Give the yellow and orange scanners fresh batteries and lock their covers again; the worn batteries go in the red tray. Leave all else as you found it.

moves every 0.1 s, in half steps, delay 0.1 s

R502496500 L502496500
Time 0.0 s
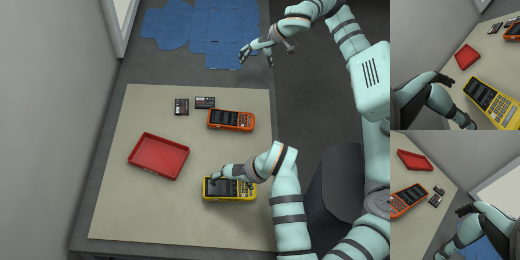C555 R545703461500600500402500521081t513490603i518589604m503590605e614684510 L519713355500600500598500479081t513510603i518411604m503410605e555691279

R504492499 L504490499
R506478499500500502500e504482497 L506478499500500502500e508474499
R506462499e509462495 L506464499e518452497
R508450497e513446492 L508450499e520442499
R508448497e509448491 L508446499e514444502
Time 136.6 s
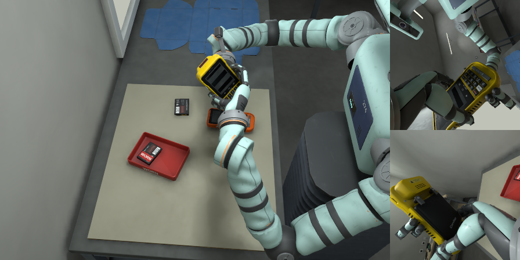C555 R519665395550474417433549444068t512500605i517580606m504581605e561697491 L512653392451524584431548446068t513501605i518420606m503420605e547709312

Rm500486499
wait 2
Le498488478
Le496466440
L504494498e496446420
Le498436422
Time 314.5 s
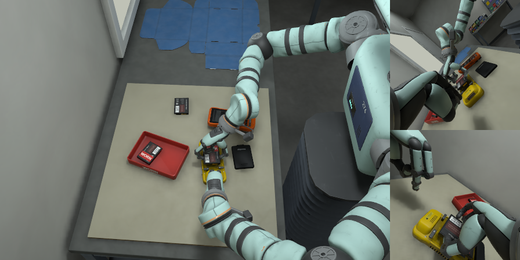C555 R506731386502595469400500492028t516513593i514569593m505537553e550697474 L507722356497595532508532406000t518463568i515460604m505463562e550647281

R468466504502518500500 L484470402464498496500e522444502
R450478506502526500500 L482470400464498496500e524466492
R440492506502532502500 L482474408466498496500e520478492
R436496506502534502500t499529484i505469484 L490484442476498498500e510486498
R436496506502534502500
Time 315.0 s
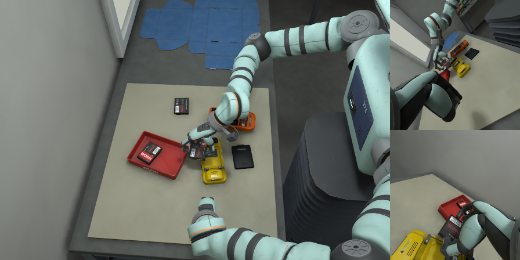C555 R494726387495596471401499514028t516513593i514569593m505537553e547693468 L502716330500600502510502401000t518463568i515460604m505463562e557634279

R436496508502536502500
R436496508502536502500 L502496502
R436498506502534502500e486480442
R438498504502534504500e486478440
R450506506502528504500
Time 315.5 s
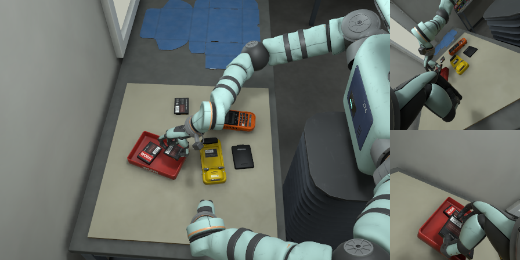C555 R475726389486596476411498545028t516513594i512570593m505537553e543689454 L502715329500600499510499401000t518463568i515460604m505463562e557633279

R466514506502520502500
R484508504
Rt498528484
R502496502
hold
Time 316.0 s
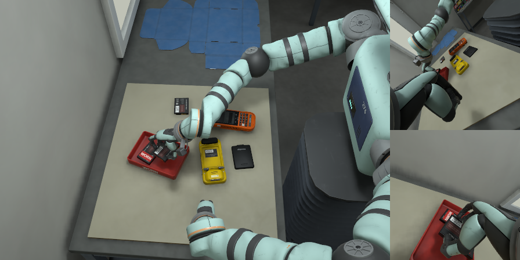C555 R468729389482596479417497556028t515513593i512570593m505537553e542687446 L502715329500600499510499401000t518463568i515460604m505463562e557633279

hold
R502524500498500498500
R502550498496498496500
R504546500
R504530502
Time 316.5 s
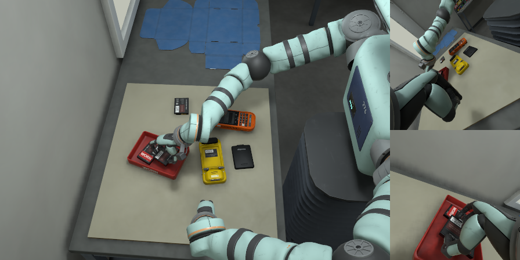C555 R468736389484596477417499555028t514514593i512570593m505537553e542690444 L502716329500600499510499401000t518463568i515460604m505463562e557633279

R502518502t498526485i506469485 L504496502
R502510502t498520491i504477492
R504502502t499507498i501491499
R504500502t501499500i499500500
Rt501498500i499501501
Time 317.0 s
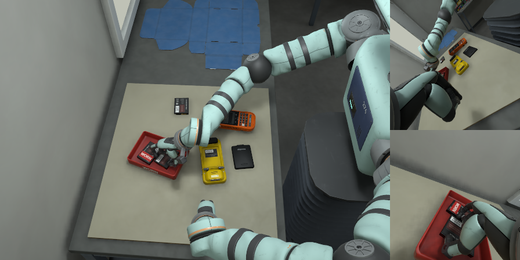C555 R468740389484596477417499555028t513514593i513571593m505537553e543692443 L502715329500600499510499401000t518463568i515460604m505463562e558633279

Rt501498500i500502503
Rt500497500i499503504
R504498502t500494499i500506507m500500501
R502488502t499493501i500508506m500499505
R500474504t499494503i500509506m500498506
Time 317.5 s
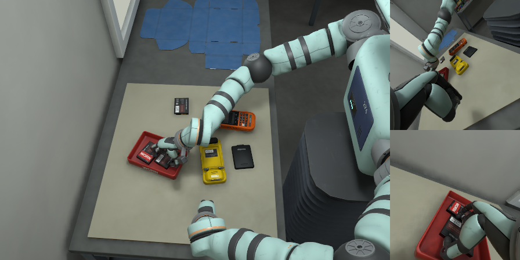C555 R468739389484596477417499555035t514509593i512575599m505537553e543692443 L502715329500600499510499401000t518463568i515460604m505463562e557633279

R504448512500498500500i500504503m500499506
R510434526502494498500t499499501i500499500m500500505e490472536
R516450554506484498500i500495497m500501503
R520472580510476496500t500501500i500495496m500501502
R522488594512472494500i500496495
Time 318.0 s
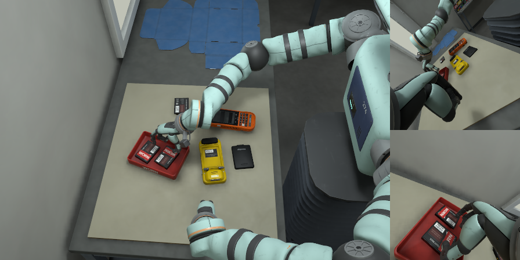C555 R470728397486597479412498548040t513504595i512577601m505536562e542688453 L502716329500600500510500401000t518463568i515460604m505463562e558633279

R524496598514472494500i500497496
R524498596514472496500
R524498596512472496500i500500499e530486586
R524498596512472494500
R524498596514472494500
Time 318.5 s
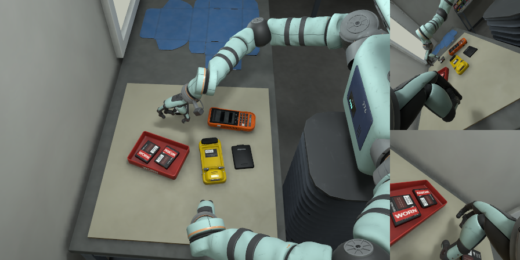C555 R476727424495599489403497522037t513505596i513573596m505537562e548686479 L502715329500600500510500401000t518463568i515460604m505463562e558633279

R522498594514474496500
R520502588512476496500
R516512564508482496500
R510522536504488498500
R506516516
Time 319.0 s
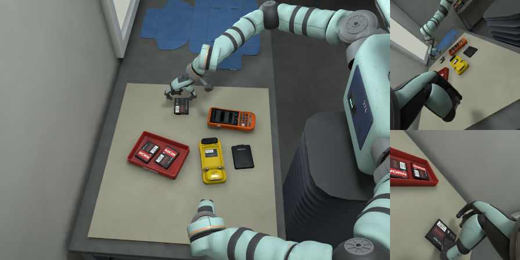C555 R481730446499600499400499501038t513505596i513574596m505537562e559683497 L502715329500600499510499401000t518463568i515460604m505463562e557633279

R502502504502500498500
hold
R502496498500500500500
R502500500
R498518506
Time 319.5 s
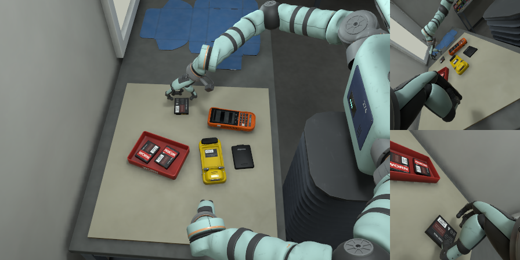C555 R481731447500600500400500499038t513505596i513574596m505537562e560684498 L502716329500600499510499401000t518463568i515460604m505463562e557633279

R494534508500502502500
R498536504
R500530502
R502520500
R504510500
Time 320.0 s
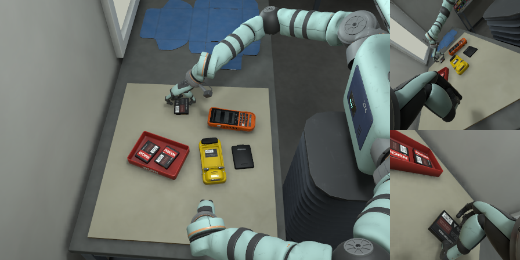C555 R480740448500600500400500500038t513505596i513574596m505537562e561688496 L502716329500600499510499401000t518463568i515460604m505463562e557633279

R502504500500500500500
R502502500
hold
hold
Rt500502497i500497497
Rt500507495i501492495
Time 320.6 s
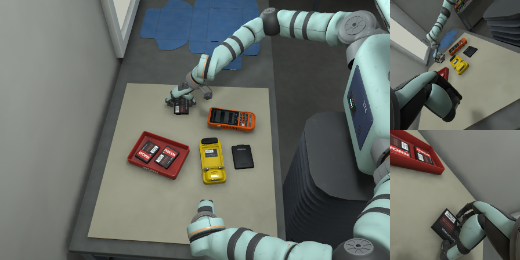C555 R480742448500600500400500500037t513505595i513573596m505537562e561689496 L502716329500600499510499401000t518463568i515460604m505463562e557633279

Rt501511496i501489496
Rt500508498i501490498
Rt500503500i500498500m500500499
Rm500500498
Rt500505499i501497499m500500497
Rt500506499i501496499
Ri501495499m500500498
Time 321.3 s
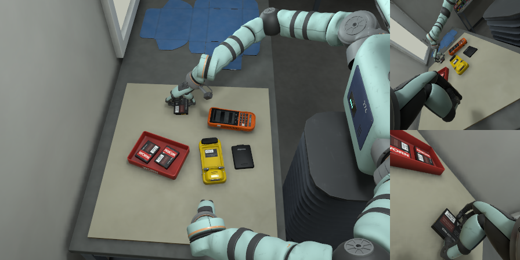C555 R480742448500600500400500500030t513510592i513568592m505537560e561689496 L502715329500600499510499401000t518463568i515460604m505463562e557633279

Rt500508498i501493497m500500498
Rt500509498i501492497
Rt500511498i501490497
Ri501488497m500500499
Rt500511498
Rt500512497i501487496m500500499
R502494502
R502490502t500514497i502486496m500500499
R502484500
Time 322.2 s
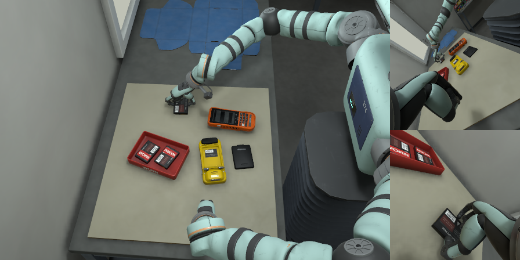C555 R480741448500600500400500500029t513511592i513569592m505537557e561689496 L502716329500600499510499401000t518463568i515460604m505463562e557633279

R502474500t500515496i502484496m500500498
R504464498
R508448488t501516495i503483495
R516436472500498500500
R528452442t500517495i503481494m500501499e480478488
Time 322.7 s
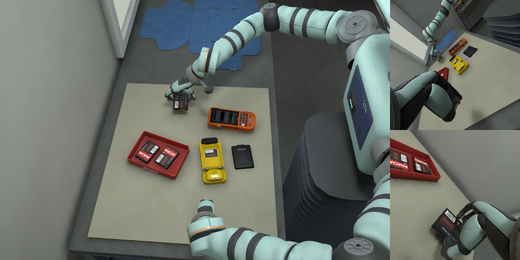C555 R481732446500600500400500500029t514512592i513569592m505537555e560685497 L502715329500600499510499401000t518463568i515460604m505463562e557633279

R540476416500496500500
R544492406t500518494i503480493
R544496406500496500500
R546496404500494500500
R546496406
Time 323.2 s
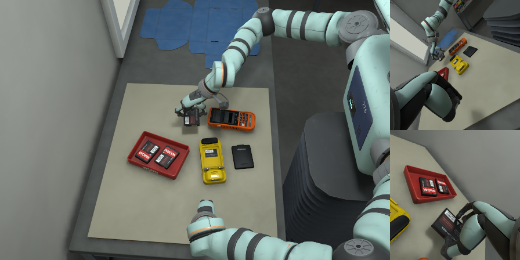C555 R492727422499600500400499496029t514512592i514569592m505538554e554684490 L502716329500600499510499401000t518463568i515460604m505463562e557633279

R546498406500496500500
R546496406500494500500
R542500412
R536504424500498500500
R526512452500498500500
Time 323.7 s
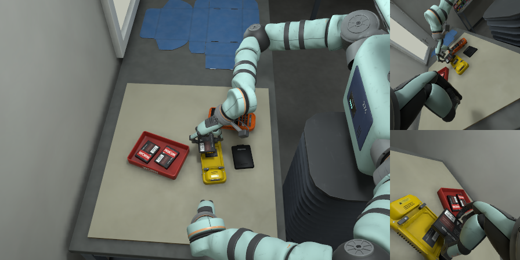C555 R503728396499600500400499493029t514512592i514569592m505538554e546687473 L502716329500600499510499401000t518463568i515460604m505463562e557633279

R514518480498498500500
R506512496
hold
hold
hold
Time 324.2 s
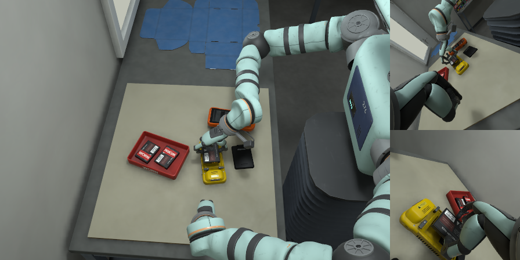C555 R506731392499600500400499492029t514512592i514569592m505538554e545690467 L502715329500600499510499401000t518463568i515460604m505463562e557633279

R504508504504500510500
R506520506508500516500
R506518506506500512500
R504512504
R502508502
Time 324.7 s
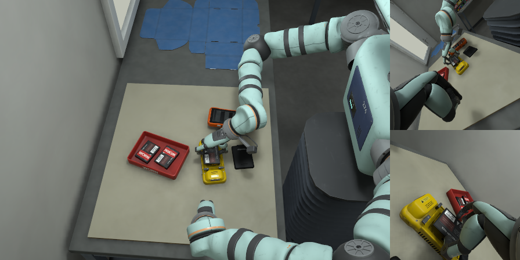C555 R506735392491600504401491492029t514512592i514569592m505538554e546693467 L502716329500600499510499401000t518463568i515460604m505463562e557633279

R502504502
R504500500
R506498498
R508498498
R508498498502500498500
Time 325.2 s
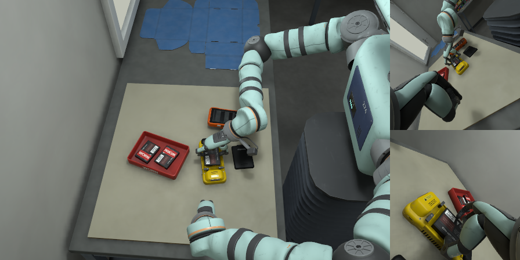C555 R506737392491600504401491492029t514512592i514569592m505538554e547694467 L502716329500600499510499401000t518463568i515460604m505463562e557633279

R506500498502500494500
R502500498500500490500
R500500500494500492500e498492504
R500500504490500494500t500514496i501484495m500500499
R500500504t500505499i500494499
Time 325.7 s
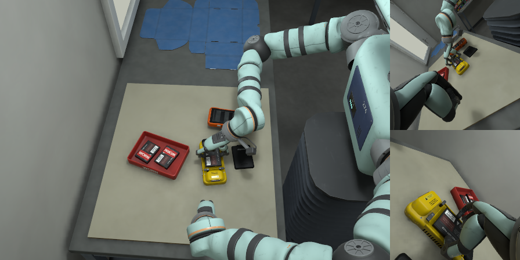C555 R507737391497600502400498492029t514512592i514569592m505538554e546693466 L502716329500600499510499401000t518463568i515460604m505463562e557633279

Rt500499500i500500501m500500501
Rt499499500i501502502m500500501
Rt500498500i501503503
Rt500497501i501503503
R502496502i500502502
R500492504500500498500i500502502
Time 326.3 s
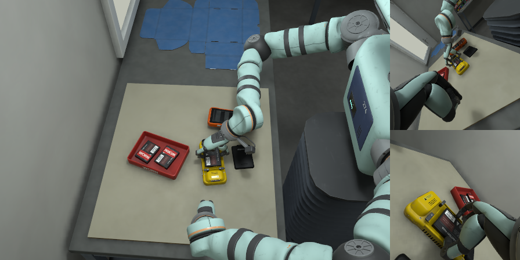C555 R507737391498600500400498492033t514510592i514571595m505538554e546693467 L502716329500600499510499401000t518463568i515460604m505463562e557633279

R496488504
R498486502
R502488502t500499501m500499502
R502490502t499498501i499498497m500499504
Ri499499497m500499506
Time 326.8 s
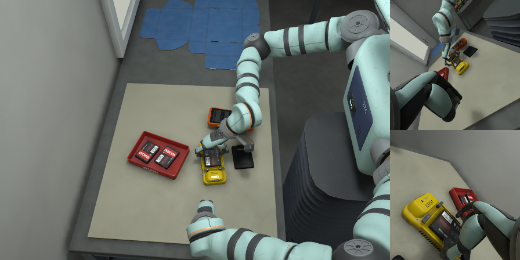C555 R506735392499600500400499492035t514508593i514573597m505538554e546692467 L502716329500600499510499401000t518463568i515460604m505463562e557633279

Rm500500505
Rt500501498i499498497m500500505
Rt500504496i500495497m500500503
Rt500504497
Rt500505498i500496499
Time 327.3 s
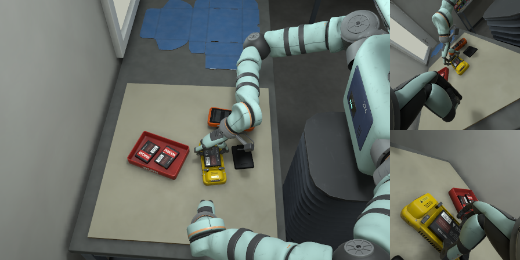C555 R506735392499600500400499492033t513508592i513569592m505537562e546691467 L502716329500600499510499401000t518463568i515460604m505463562e557633279

Rt500504500i500496500
Rt500503500i500498500
Rt501508499i501493498m500500498
Rt500502500i500499500m500500499
R502498502t501506499i501493499m500500499
